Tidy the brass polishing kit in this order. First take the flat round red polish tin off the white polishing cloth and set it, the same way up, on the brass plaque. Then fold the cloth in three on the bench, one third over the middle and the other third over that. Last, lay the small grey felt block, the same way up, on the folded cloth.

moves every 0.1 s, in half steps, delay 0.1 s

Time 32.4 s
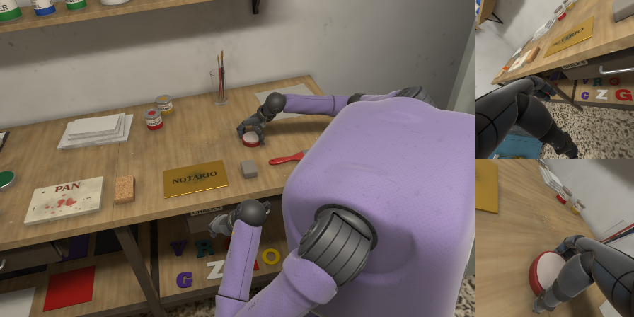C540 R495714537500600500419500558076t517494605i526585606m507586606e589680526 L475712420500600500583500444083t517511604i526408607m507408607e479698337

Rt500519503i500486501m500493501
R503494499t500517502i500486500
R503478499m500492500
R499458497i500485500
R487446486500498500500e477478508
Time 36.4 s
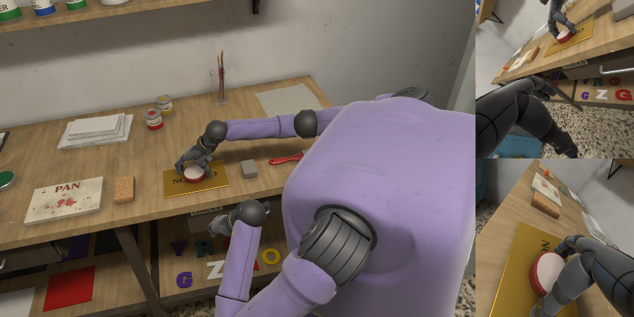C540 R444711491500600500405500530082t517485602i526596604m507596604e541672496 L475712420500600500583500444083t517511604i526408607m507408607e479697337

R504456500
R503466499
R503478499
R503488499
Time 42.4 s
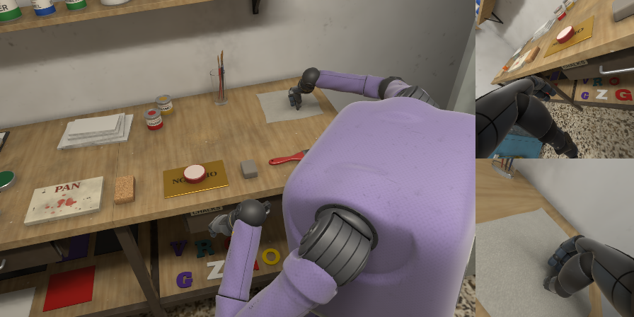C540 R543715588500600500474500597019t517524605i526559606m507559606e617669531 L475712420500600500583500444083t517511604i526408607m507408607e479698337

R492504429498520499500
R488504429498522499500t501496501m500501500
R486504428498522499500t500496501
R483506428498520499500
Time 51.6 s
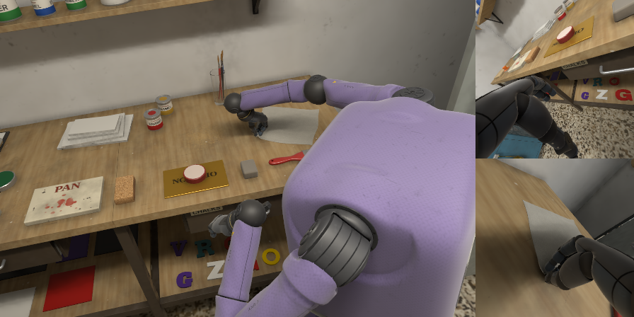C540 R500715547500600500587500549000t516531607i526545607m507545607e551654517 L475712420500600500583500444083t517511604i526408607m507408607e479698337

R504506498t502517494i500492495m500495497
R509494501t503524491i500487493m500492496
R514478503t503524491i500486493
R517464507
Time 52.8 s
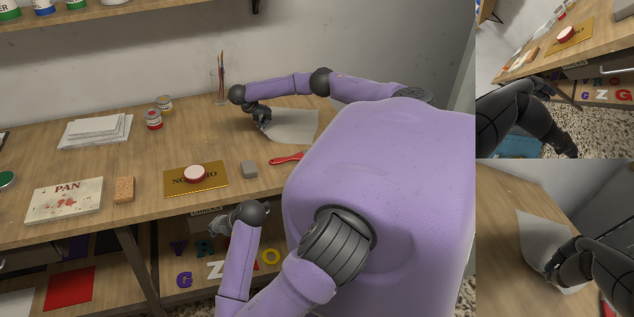C540 R507706551500600500587500550000t517533607i526544607m507544607e559650524 L475712420500600500583500444083t517511604i526408607m507408607e479698337

R552492539500484500500e553484533
R550498542500480500500
R542502543500476500500
R527500541500474500500
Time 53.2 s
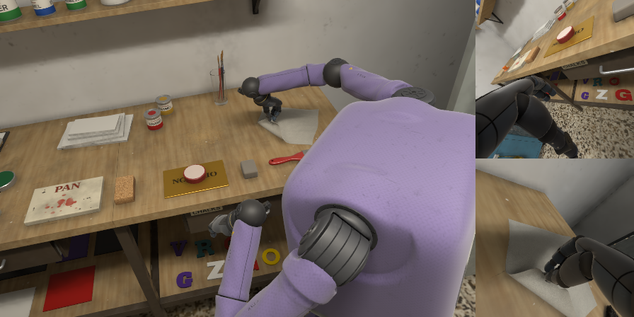C540 R516706559500600500580500560000t516533607i526544607m507544607e569648530 L475712420500600500583500444083t517511604i526408607m507408607e479698337

R515498538500476500500
R509498537500476500500
R505498535502476501500
R498496536502476501500
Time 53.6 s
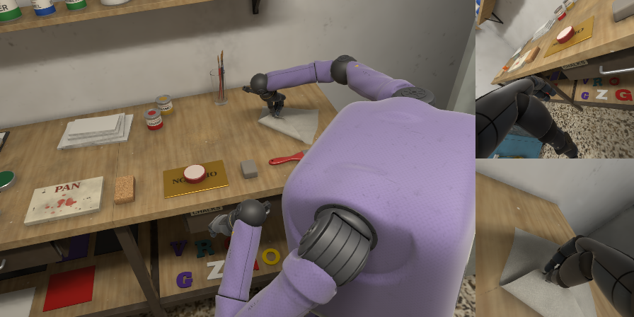C540 R519706569500600500566500575000t516533607i526544607m507544607e576647533 L475712420500600500583500444083t517511604i526408607m507408607e479698337

R487496534500476500500
R475492532500478500500
R467492525502482501500
R459502511502490501500
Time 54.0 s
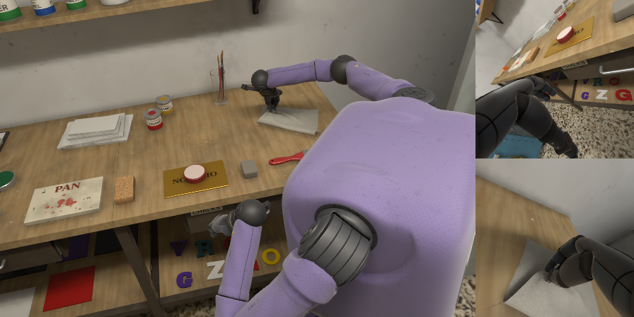C540 R515706576500600499554501584000t516533607i526544607m507544607e575647532 L475712420500600500583500444083t517511604i526408607m507408607e479698337

R458514497
R465522489
R479524488
R491516492
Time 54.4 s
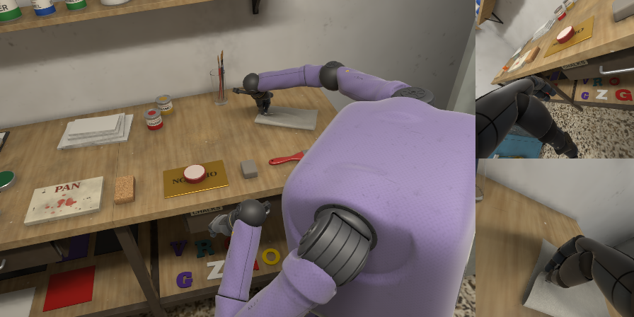C540 R507710576500600500551500586000t516533607i526544607m507544607e566649528 L475712420500600500583500444083t517511604i526408607m507408607e479698337

hold
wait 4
Rt502515494i500493495m500498497
Rt501500498i500506499m500508500
Rt500490499i500514499m500514499
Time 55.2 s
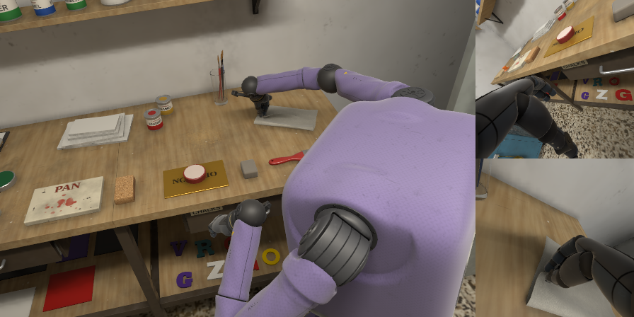C540 R506711575500600500551500586000t516533607i526544607m507544607e564651527 L475712420500600500583500444083t517511604i526408607m507408607e479698337

Rt500487499i500514500m500514500
hold
Rt500495500
Ri500501500m500501500
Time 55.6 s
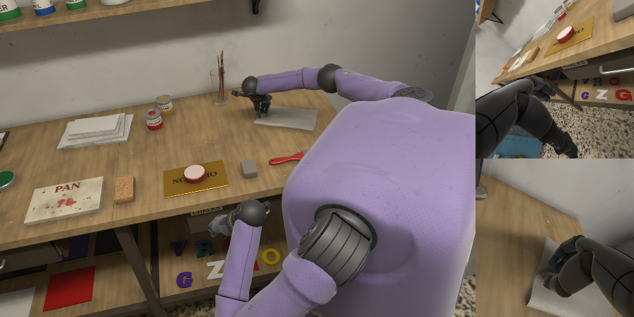C540 R506711575500600500551500586021t517522605i526559606m507559606e564651527 L475712420500600500583500444083t517511604i526408607m507408607e479698337

R504494498
R504474498500498500500e499484502
R505456499500494500500e509472508
R521456500500476500500
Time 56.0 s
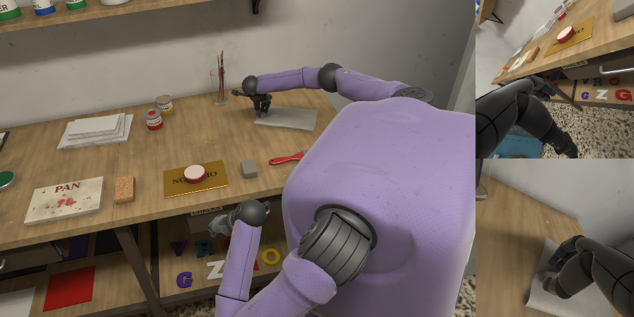C540 R506708575500600500550500586022t517521605i526559606m507559606e566647528 L475712420500600500583500444083t517511604i526408607m507408607e479697337

R537470503500454500500
R552480506500440500500
R555488504500434500500
R554490503502432501500
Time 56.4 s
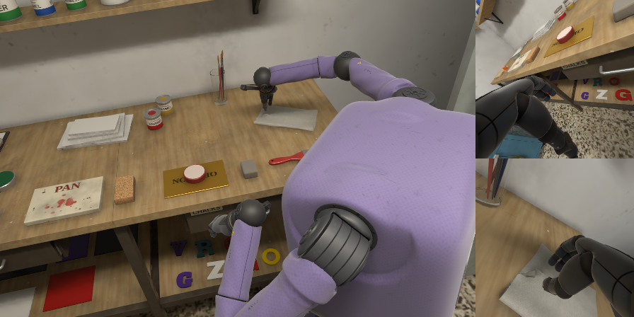C540 R514703576500600500517500599022t517521605i526559606m507559606e588643536 L475712420500600500583500444083t517511604i526408607m507408607e479698337

R553490505502432501500e604490511
R554490506500434500500e595490504
R555492504500434500500e590496496
R555492504500432500500
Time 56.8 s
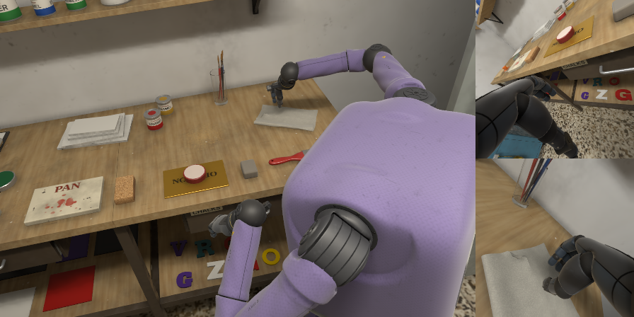C540 R526701578500600500467500594022t517521605i526559606m507559606e610642537 L475712420500600500583500444083t517511604i526408607m507408607e479697337

R555496504501432498500
R548498505501438498500
R544496504500442500500
R544496504500446500500
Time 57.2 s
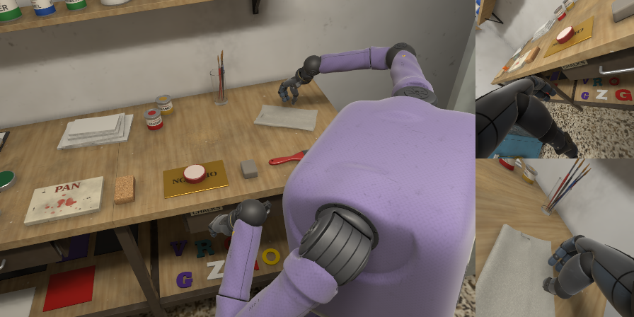C540 R536701579500600500430500571022t517521605i526559606m507559606e621642535 L475712420500600500583500444083t517511604i526408607m507408607e479697337

R545498503503448499500
R542498503503448499500
R542500503501446498500
R543500502501444498500
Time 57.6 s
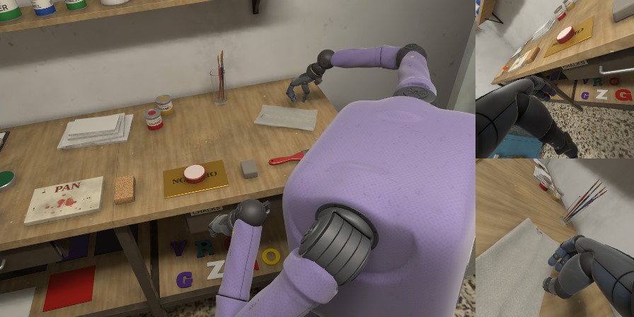C540 R545701580500600500408500539022t517521605i526559606m507559606e628643533 L475712420500600500583500444083t517511604i526408607m507408607e479697337

R546502501500442500500
R549500503500436500500
R549500503502434501500
R547500502502438501500
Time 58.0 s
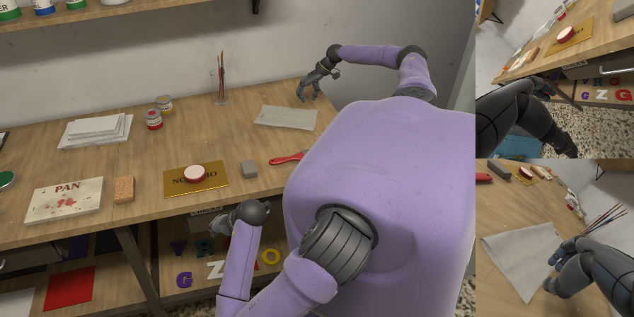C540 R557702582500600500401500490022t517521605i526559606m507559606e626644534 L475712420500600500583500444083t517511604i526408607m507408607e479697337

R541502501501446498500
R530500501501460498500
R519498499500476500500
R508496498500490500500
